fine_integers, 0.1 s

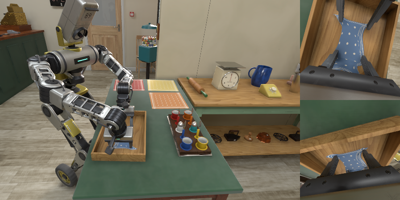R 562 -251 22, -17 33 -93, -89 -46 0, 75. L 506 -160 22, 20 -36 -91, -88 -48 0, 70. Base. Camera 907 -696 543, -38 80 -46, 89 45 4
56225,-25143,2173,-24816,15030,4859,7493,50603,-16000,2189,24784,-14615,5337,6971,0,0,0

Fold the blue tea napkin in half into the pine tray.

56118,-25967,-314,-25018,15434,4950,7647,50660,-15834,-297,24963,-14635,4821,7135,-24,2,1
